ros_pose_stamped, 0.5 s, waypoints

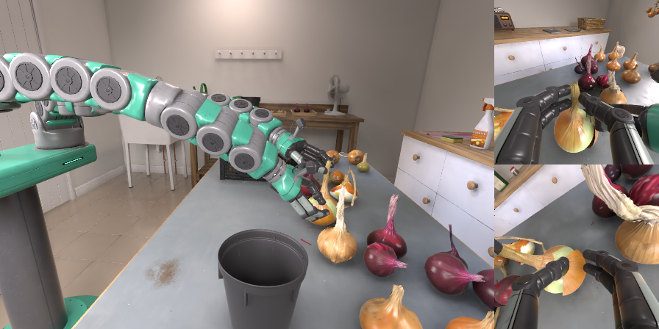R 1033 -107 67, 74 21 -63, -11 -90 -43, 20, tips 0 -20 146, 12 17 146, -12 17 146. L 1043 -48 150, 75 -54 -37, -59 -81 0, 8, tips 0 10 145, 12 -15 146, -12 -14 146. Camera 915 -699 347, -11 95 -29, 99 12 2
right_pose: {position: {x: 1.0327, y: -0.1074, z: 0.0673}, orientation: {x: -0.893, y: 0.139, z: -0.388, w: 0.178}}
right_gripper: {position: 0.0197}
right_thumb: {thumb_x: 0.0000, thumb_y: -0.0198, thumb_z: 0.1459}
right_index: {index_x: 0.0115, index_y: 0.0170, index_z: 0.1464}
right_middle: {middle_x: -0.0115, middle_y: 0.0170, middle_z: 0.1464}
left_pose: {position: {x: 1.0433, y: -0.0480, z: 0.1501}, orientation: {x: 0.788, y: -0.257, z: 0.532, w: 0.172}}
left_gripper: {position: 0.0079}
left_thumb: {thumb_x: 0.0000, thumb_y: 0.0103, thumb_z: 0.1452}
left_index: {index_x: 0.0115, index_y: -0.0151, index_z: 0.1463}
left_middle: {middle_x: -0.0115, middle_y: -0.0143, middle_z: 0.1461}

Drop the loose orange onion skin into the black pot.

right_pose: {position: {x: 1.0281, y: -0.1250, z: 0.0451}, orientation: {x: -0.895, y: 0.139, z: -0.386, w: 0.177}}
right_gripper: {position: 0.0129}
right_thumb: {thumb_x: 0.0000, thumb_y: -0.0183, thumb_z: 0.1457}
right_index: {index_x: 0.0115, index_y: 0.0120, index_z: 0.1464}
right_middle: {middle_x: -0.0115, middle_y: 0.0120, middle_z: 0.1464}
left_pose: {position: {x: 1.0434, y: -0.0469, z: 0.1501}, orientation: {x: 0.788, y: -0.257, z: 0.533, w: 0.172}}
left_gripper: {position: 0.0000}
left_thumb: {thumb_x: 0.0000, thumb_y: 0.0020, thumb_z: 0.1417}
left_index: {index_x: 0.0115, index_y: -0.0087, index_z: 0.1440}
left_middle: {middle_x: -0.0115, middle_y: -0.0079, middle_z: 0.1438}
